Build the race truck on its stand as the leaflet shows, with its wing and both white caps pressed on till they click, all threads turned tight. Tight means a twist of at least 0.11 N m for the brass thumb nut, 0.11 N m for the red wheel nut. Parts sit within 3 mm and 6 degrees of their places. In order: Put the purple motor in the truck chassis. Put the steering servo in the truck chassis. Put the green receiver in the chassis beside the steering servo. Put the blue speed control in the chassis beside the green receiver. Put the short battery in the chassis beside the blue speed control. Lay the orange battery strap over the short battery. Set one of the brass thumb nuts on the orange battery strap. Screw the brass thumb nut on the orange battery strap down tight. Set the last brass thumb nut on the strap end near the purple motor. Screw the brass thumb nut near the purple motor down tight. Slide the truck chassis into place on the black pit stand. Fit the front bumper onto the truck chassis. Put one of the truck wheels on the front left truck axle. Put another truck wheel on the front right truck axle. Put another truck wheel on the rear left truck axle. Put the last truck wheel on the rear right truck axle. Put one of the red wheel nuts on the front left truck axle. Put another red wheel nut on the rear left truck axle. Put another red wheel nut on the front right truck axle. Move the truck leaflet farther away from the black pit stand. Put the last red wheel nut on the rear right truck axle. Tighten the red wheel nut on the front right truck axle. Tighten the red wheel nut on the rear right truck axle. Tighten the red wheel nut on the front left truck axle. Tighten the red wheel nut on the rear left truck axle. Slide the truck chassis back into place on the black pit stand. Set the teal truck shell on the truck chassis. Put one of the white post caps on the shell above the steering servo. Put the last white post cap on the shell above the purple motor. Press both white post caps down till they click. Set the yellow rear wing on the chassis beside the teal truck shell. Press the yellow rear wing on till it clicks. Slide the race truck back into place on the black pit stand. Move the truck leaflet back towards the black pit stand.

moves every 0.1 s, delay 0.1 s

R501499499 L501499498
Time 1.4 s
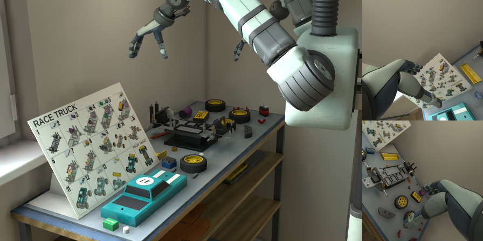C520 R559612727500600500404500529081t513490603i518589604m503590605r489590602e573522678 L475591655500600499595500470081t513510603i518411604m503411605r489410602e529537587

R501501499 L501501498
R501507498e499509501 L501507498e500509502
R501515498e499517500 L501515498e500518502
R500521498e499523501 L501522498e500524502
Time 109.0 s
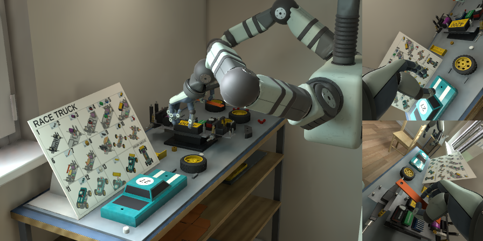C520 R519647703511599493441501419007t515525591i515551592m505538553r492536547e584574715 L500636629500600499577500436041t512487604i520434605m505434605r491467555e534585549

R465515500499488500500e478563521
R471519503499493500500e483559514
R484523504499497501500
R495523502500498501500
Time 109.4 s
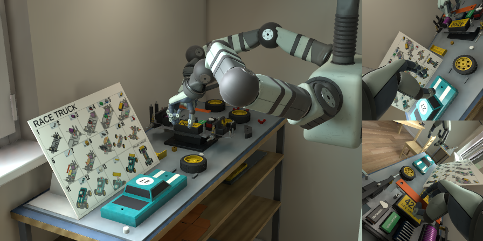C520 R506654703512599493454499411007t515525591i515551592m505538553r492536547e576596720 L500637629500600499577500436041t512487604i520434605m505434605r491467555e534585549

R500519500
R501511499
R502505500
hold
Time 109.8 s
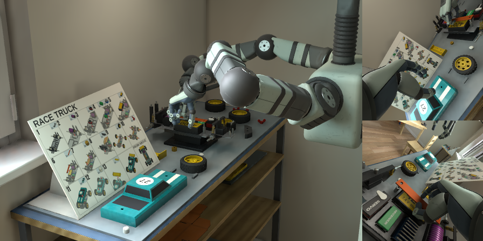C520 R505661703512599493455499410007t515525591i515551592m505538553r492536547e575600720 L500636629500600499577500436041t512487604i520434605m505434605r491467555e534585549

hold
hold
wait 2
Rt499506498r500501500
hold
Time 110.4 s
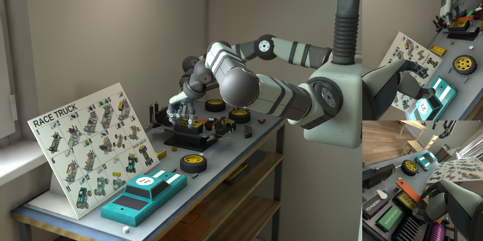C520 R505662703512599493455499411007t515525591i515551592m505538553r492536547e575600720 L500636629500600499577500436041t512487604i520434605m505434605r491467555e534585549

hold
R503500499501501500500
R502500498501502500500
R502502498
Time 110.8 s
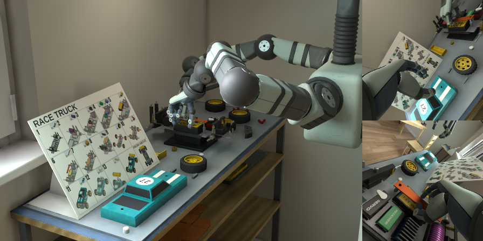C520 R505662703512599494454500411007t513525591i515551592m505538553r492536547e575599719 L500636629500600499577500436041t512487604i520434605m505434605r491467555e534585549

R502503499500501500500
R502505500
R502504500
R502505500
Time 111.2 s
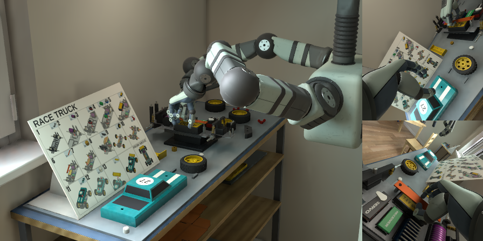C520 R505663703512599494453500412007t513524591i515551591m505538553r492536547e575599719 L500636629500600499577500436041t512487604i520434605m505434605r491467555e534585549

hold
hold
hold
R502499500
R502494500
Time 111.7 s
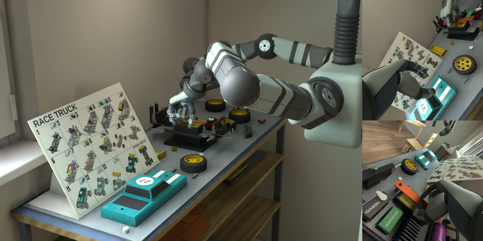C520 R505663703511599494453500412007t514524591i515551591m505538553r492536547e575599719 L500636629500600499577500436041t512487604i520434605m505434605r491467555e534585549

R502493501t501507497
hold
R503498500
hold
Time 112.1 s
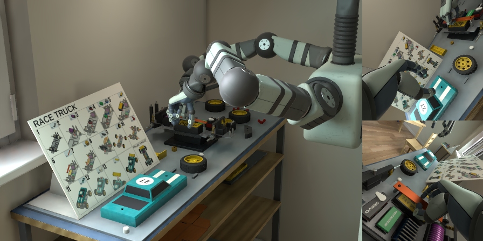C520 R505661703512599494453500412007t513524591i515551591m505538553r492536547e575598719 L500636629500600499577500436041t512487604i520434605m505434605r491467555e534585549

R502500499500500499500
R501500499501503495500
R501500499503507490500
R501500499502506492500
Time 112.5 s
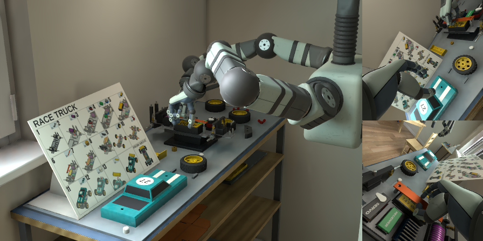C520 R505661703517598495451503413007t514524591i515551591m505538553r492536547e575599718 L500636629500600499577500436041t512487604i520434605m505434605r491467555e534585549

hold
R502502500500500500500
R502504501
R502506501
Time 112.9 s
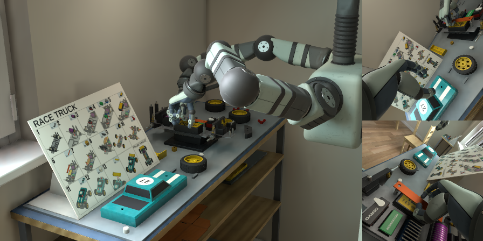C520 R505662703522598495448507415007t514524591i515551591m505538553r492536547e574601718 L500636629500600499577500436041t512487604i520434605m505434605r491467555e534585549

R502506500
hold
hold
hold
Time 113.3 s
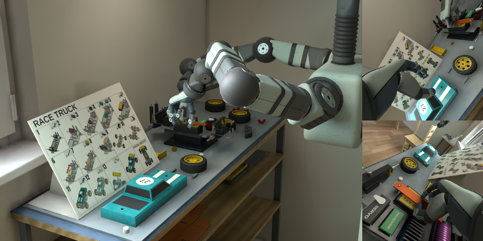C520 R505664703522598495448507415007t514524591i515551591m505538553r492536547e574602718 L500636629500600499577500436041t512487604i520434605m505434605r491467555e534585549

R502502500
R502504500
R502504500
Rt502507496i501495498
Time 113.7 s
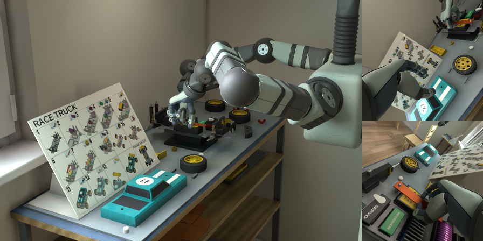C520 R505666703522598495448507415007t514524591i515551591m505538553r492536547e574603718 L500636629500600499577500436041t512487604i520434605m505434605r491467555e534585549

hold
hold
R503499500t501503499i500497499
R503499501t500500501i500500499
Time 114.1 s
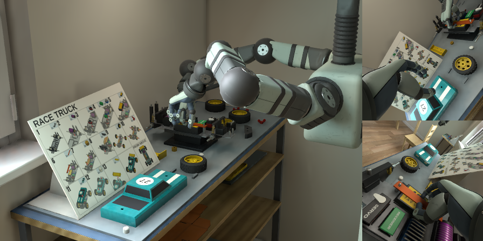C520 R505666703522598495448507415007t514525591i515551592m505538553r492536547e574603718 L500636629500600499577500436041t512487604i520434605m505434605r491467555e534585549

Rt500499500
R503499501t500499500i500501500
R503496501t500498500i500502500
R502492501t500498500
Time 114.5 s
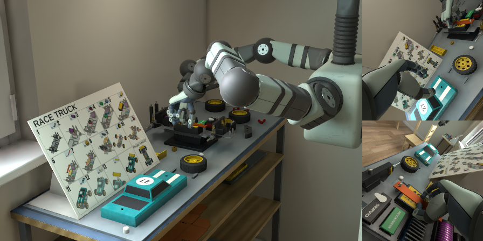C520 R505665703522598495448507415009t514524591i515552591m505538553r492536547e574602718 L500636629500600499577500436041t512487604i520434605m505434605r491467555e534585549

R500484501t499495500i499505500
R499478501t500496500i499506500m500499504r500499504
R499474502t500498500m500498506r500498505
R500474502m500499507r500498506
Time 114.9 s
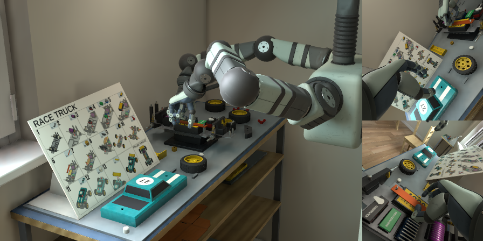C520 R504659704522598495448507415015t514520591i514557591m505537555r492536549e574601718 L500636629500600499577500436041t512487604i520434605m505434605r491467555e534585549

R501483501m500500505r500499504
Rm500501504r500499503
hold
Rr500500501
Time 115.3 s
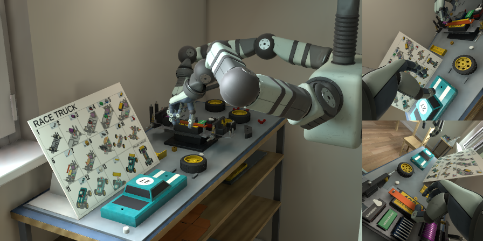C520 R503653704522598495448507415015t514520591i514559591m505537562r492534555e575599718 L500636629500600499577500436041t512487604i520434605m505434605r491467555e534585549

B501499500
B507494501
B518484502
B530474503
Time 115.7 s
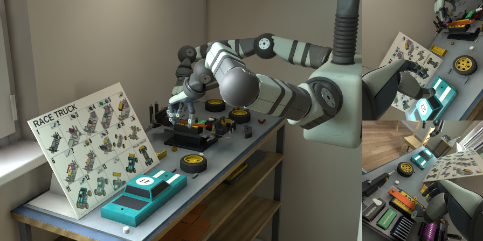C520 R502653706521598496448508415015t514520591i514559591m505537562r492534555e573599722 L499636631499600500577500436041t512487604i520434605m505434605r491467555e533585553

B538467504
B540466504
B533471503
B523480502
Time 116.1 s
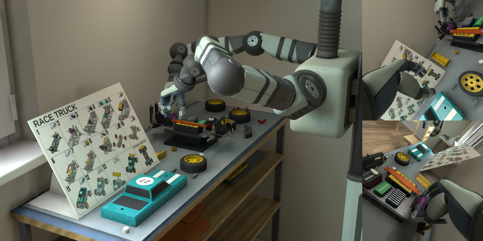C520 R494654727522597495449507414015t514520591i514559591m505537562r492534555e565599740 L491637652500600498577499437041t512487604i520434605m505434605r491467555e527585571

hold
hold
hold
hold
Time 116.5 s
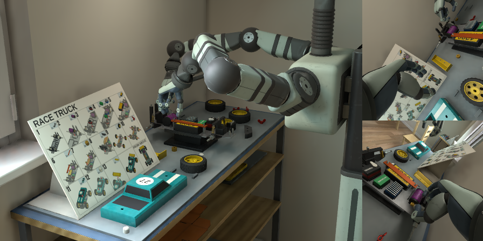C520 R494652727521598496449508414015t514520591i514559591m505537562r492534555e564598743 L492636652499600500578500437041t512487604i520434605m505434605r491467555e526585573

hold
hold
hold
hold
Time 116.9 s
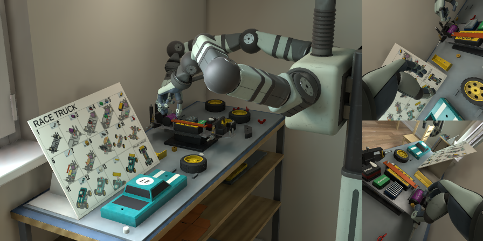C520 R493654729522597496449507414015t514520591i514559591m505537562r492534555e564599743 L491637653500600499578500437041t512487604i520434605m505434605r491467555e526585573

hold
hold
L501500503i500501500
L502505512500498500500t500496500i500504500m500504500
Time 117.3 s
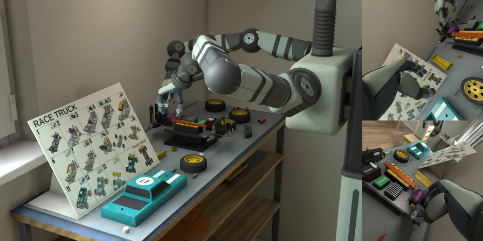C520 R493653728522598496449508414015t514520591i514559591m505537562r492534555e564599743 L491637653500600499578500437041t512487604i520435605m505434605r491467555e526585574

L502510523500495500500i500502500m500502500
L503514535500492500500t501489498i499505499m500505499r500499498
L503517544500489500500t500498500i500501500m500502500r500499500
L503519548500486501500t500495499i500504499m500503499
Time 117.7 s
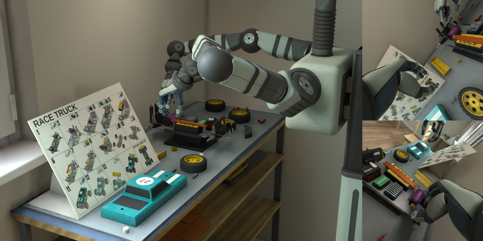C520 R493653728522598496449508414015t514520591i514559591m505537562r492534555e564599743 L491642666500600499584500445029t513480604i520439605m505438605r491466554e520577589

L503521546500485501500t500503501i500499501m500500501r500500501
L503527542500486501500i500499500
L503532537500488500500e488509562
L502537531501491500500t500502500
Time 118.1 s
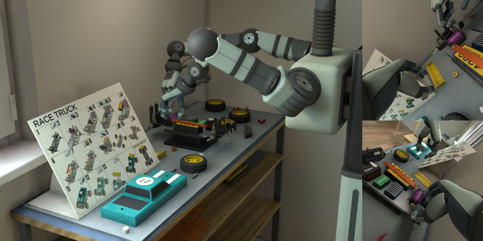C520 R493653728522598496449507414015t514520591i514559591m505537562r492534555e564599743 L492653684500600498593500463031t513482605i520439605m505438606r491466555e515574617

L502540527501494500500
L502537521500496501500
L502527516500498501500
L501515509
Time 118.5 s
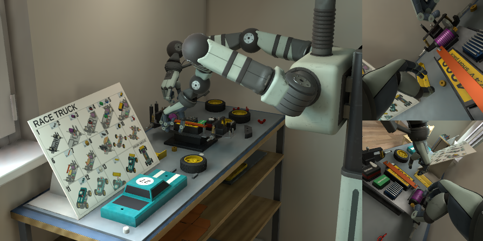C520 R493653728522598496449507414015t514520591i514559591m505537562r492534555e564599743 L492667692499600499595500469032t513483604i520438605m505438606r491466555e512581630

hold
hold
hold
hold
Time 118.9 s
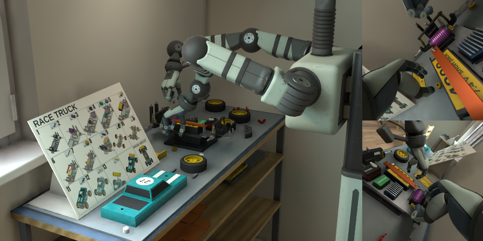C520 R493653728522598496449507414015t514520591i514559591m505537562r492534555e564599743 L492670694499600499595500469033t513483604i520438605m505438606r491466555e512583634

hold
hold
L502498499
hold
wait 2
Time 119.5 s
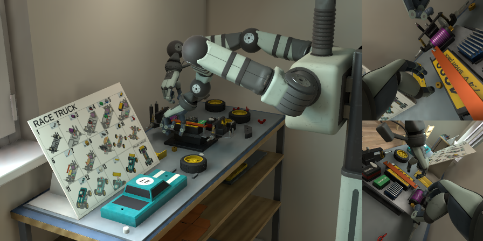C520 R493653728522598496449507414015t514520591i514559591m505537562r492534555e564599743 L492669694499600499595501469033t513483604i520438605m505438606r491466555e512583633

L501512499
L500523498500500499500
L500526498
L500522498
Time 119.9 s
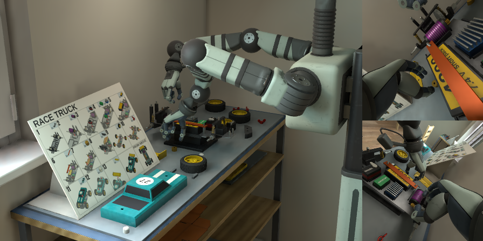C520 R493653728522598496449507414015t514520591i514559591m505537562r492534555e564599743 L492677693500600499595499469033t513483604i520438605m505438606r491466555e511587635

L501519499e495517502
L502515500
L502509499
hold
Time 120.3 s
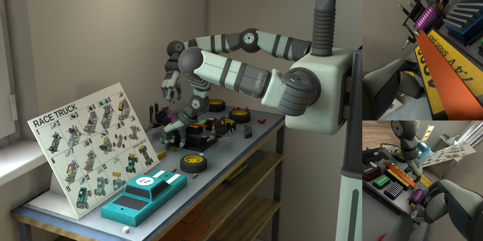C520 R493653728522598496449507414015t514520591i514559591m505537562r492534555e564599743 L492683693500600499595499469033t513483604i520438605m505438606r491466555e509592635

L501499500
hold
Lt500498500i500501500m500503499
Lt500495500i500504500m500506499
Lt500495500
Lt500496500i500504500m500504500
